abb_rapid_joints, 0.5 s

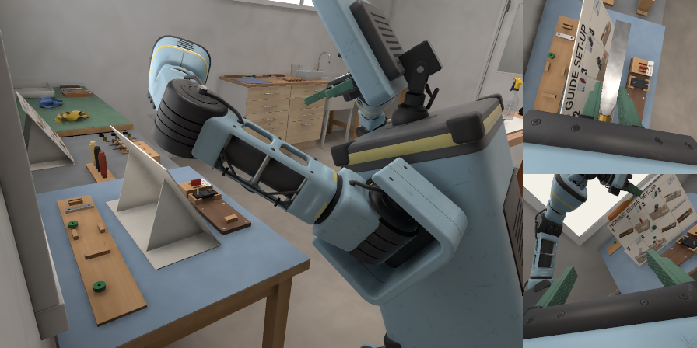R joints 103 38 -24 136 -91 78 52, 368 -72 418, 40 84 -37, 78 -52 -34, 110. L joints 144 31 -100 74 -84 73 29, 676 189 328, 51 -13 -85, -25 -97 0, 24. Torso joints 408. Base. Camera -69 732 567, 56 -73 -39, -78 -63 7
T_ROB_R: MoveAbsJ [102.9,37.6,-24.1,136.2,-90.7,78.1,52.2], vmax, fine, tool0;
T_ROB_R: g_MoveTo 110.0;
T_ROB_L: MoveAbsJ [144.5,31.1,-100.4,73.8,-83.5,72.7,29.2], vmax, fine, tool0;
T_ROB_L: g_MoveTo 24.2;
Set_torso [408.2];
Set_base [0.0,0.0,0.0];

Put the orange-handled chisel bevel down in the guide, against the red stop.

T_ROB_R: MoveAbsJ [102.9,37.6,-24.1,136.2,-90.7,78.1,52.3], vmax, fine, tool0;
T_ROB_L: MoveAbsJ [138.2,26.0,-105.5,82.3,-91.6,63.3,44.4], vmax, fine, tool0;
T_ROB_L: g_MoveTo 0.2;
Set_base [0.0,0.2,0.0];
